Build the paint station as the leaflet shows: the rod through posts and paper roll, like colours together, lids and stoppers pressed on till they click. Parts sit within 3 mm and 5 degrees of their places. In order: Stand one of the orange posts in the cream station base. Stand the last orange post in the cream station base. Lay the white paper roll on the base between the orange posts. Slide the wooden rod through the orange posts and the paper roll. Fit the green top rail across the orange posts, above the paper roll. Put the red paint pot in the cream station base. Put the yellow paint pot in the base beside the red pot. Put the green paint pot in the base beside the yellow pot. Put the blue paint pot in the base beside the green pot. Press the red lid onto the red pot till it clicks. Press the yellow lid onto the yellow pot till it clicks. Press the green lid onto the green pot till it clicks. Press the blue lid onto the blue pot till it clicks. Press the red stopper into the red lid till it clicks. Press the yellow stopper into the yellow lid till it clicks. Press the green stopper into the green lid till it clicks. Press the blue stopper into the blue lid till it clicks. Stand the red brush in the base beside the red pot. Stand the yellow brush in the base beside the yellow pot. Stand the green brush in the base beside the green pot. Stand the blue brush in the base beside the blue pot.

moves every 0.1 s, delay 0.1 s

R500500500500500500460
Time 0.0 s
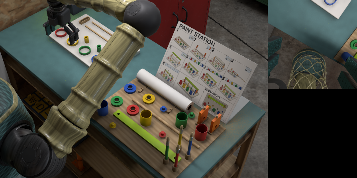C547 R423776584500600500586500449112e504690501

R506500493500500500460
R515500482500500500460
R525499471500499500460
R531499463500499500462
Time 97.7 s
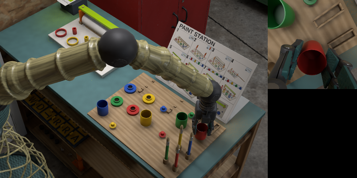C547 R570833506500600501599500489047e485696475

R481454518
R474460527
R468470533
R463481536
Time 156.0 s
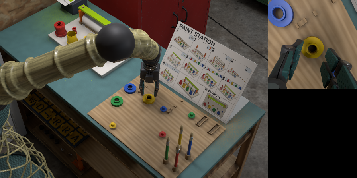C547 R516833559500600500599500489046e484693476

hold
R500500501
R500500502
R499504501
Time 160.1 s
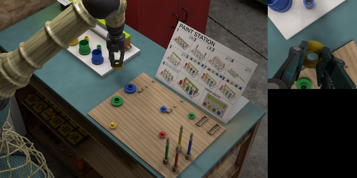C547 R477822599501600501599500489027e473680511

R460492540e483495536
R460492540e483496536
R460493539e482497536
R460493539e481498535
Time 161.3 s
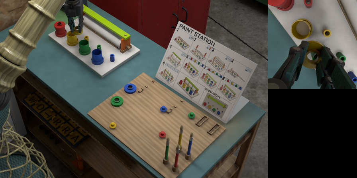C547 R424812652500600501599500489027e444679561

R479511520e488511521
R490509509
hold
hold
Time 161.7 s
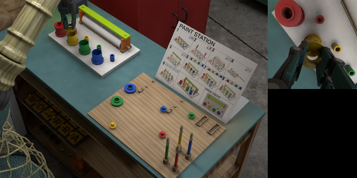C547 R418816658500600501599500489027e440682567

hold
hold
hold
R501500500
R502500499
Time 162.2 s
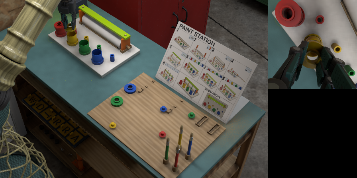C547 R418816658500600501599500490027e440682567

hold
hold
hold
R499510501
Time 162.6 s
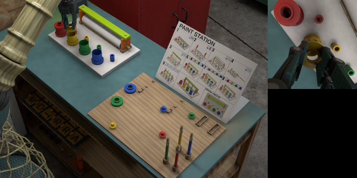C547 R419816658500600501599500489027e441682567

R499520501
R500520500
R500513500
R500510499
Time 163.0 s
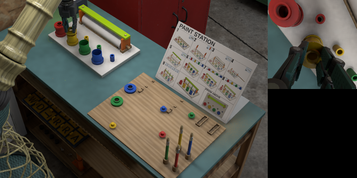C547 R419822658500600501599500489027e440685569

R500510500
R499507501
hold
hold
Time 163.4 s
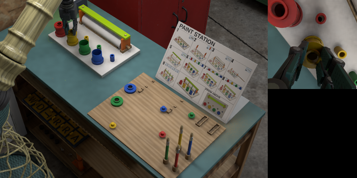C547 R419826658500600501599500489027e440687571

hold
R500507500
R500513500
R500514500
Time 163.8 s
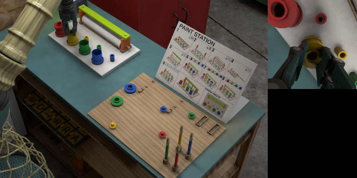C547 R418826658500600501599500490027e440687572

hold
hold
R500507500
R500502500e502501499
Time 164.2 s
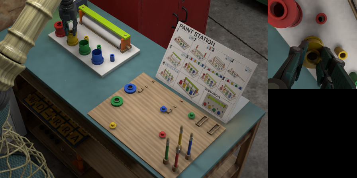C547 R418826658500600501599500489027e440688572

R500499500e502500499
R500498500500500500518e501499499
R500497499e501499499
hold
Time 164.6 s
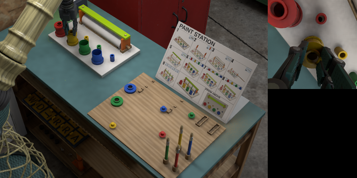C547 R418826658500600501599500490034e440687571

R500498500
hold
hold
hold
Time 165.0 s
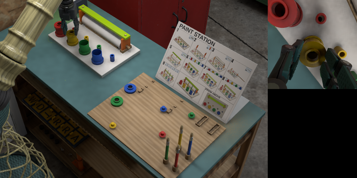C547 R418825658500600501599500489046e440687571

hold
hold
R499500500
hold
R499500501
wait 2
R502489495
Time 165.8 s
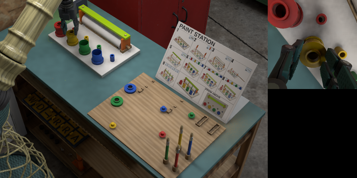C547 R418825658500600501599500489046e440687571

R506479488
R515480474
R523489462e518483467
R527498456e521487466
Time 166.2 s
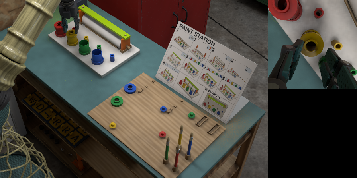C547 R422818650500600501599500489046e444680561

R527503455e519489467
R527505455e518491469
R526504456e517492468
R527505455e516492468
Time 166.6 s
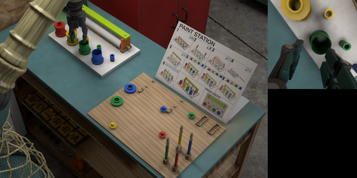C547 R433819633500600501599500490046e450676550

R528505455e515493467
R528504455e515494466
R526505455e515495466
R526504456e514495466
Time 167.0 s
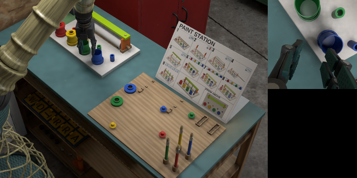C547 R446822611500600502599500490046e459673532

R527504456e513496466
R527505456e513498465
R527505455e512499463
R526504456e511500462
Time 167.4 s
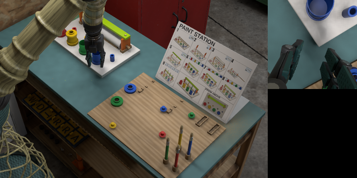C547 R456824594500600501599500490046e463672520

R526504456e510500462
R527504456e509501462
R527505456e509503461
R527506456e508504461
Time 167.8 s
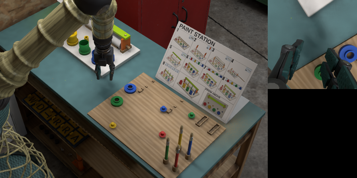C547 R467826575500600501599500489046e468672502

R525508458e507505464
R518513468e507507478
R511515481
R506510492
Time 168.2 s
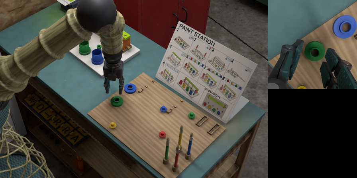C547 R478830557500600502599500490046e472675487

R502504498
hold
hold
hold
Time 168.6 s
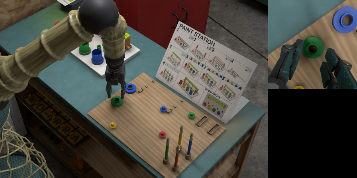C547 R479833555500600501599500489046e472676487

R499499502
R499504501
R500513501
R500520500
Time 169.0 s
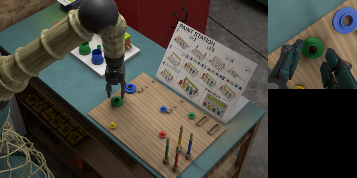C547 R479833556500600501599500490046e472676488

R500520501e507510516
R500516500e506509512
R500511500e503506509
R500506500e501503506
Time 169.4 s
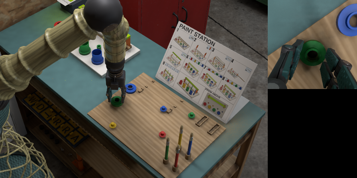C547 R479842556500600501599500489046e476680496

R500502500e500501503
Re500500501
hold
R499499500500500500460
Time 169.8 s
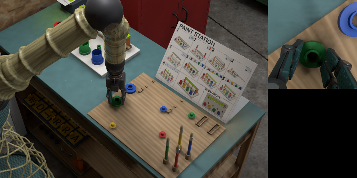C547 R479843556500600501599500490046e476681496

R499500500500500500460
R500500501500500500460
R500500500500500500466
hold
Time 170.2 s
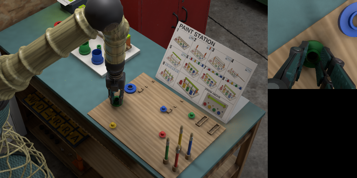C547 R479843556500600501599500490026e476681497

hold
hold
hold
R498486503
R495473509e492487485
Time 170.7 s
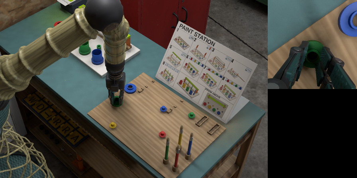C547 R479843556500600501599500490026e476681496

R489466520e489485493
R482469532e488486507
R478475541e489489520
R477481544e490493527
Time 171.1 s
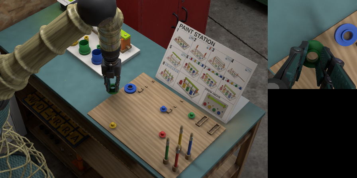C547 R474829566501600501599499489026e471674495

R476485545e491496532
R476488546e491498534
R476490547e491499535
R476491547e490501535
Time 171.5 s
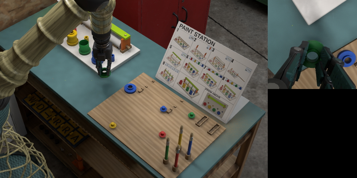C547 R462822588500600500599500489026e465671513

R475490547e489501534
R475490547e489502533
R475490547e488503533
R476490547e488503532
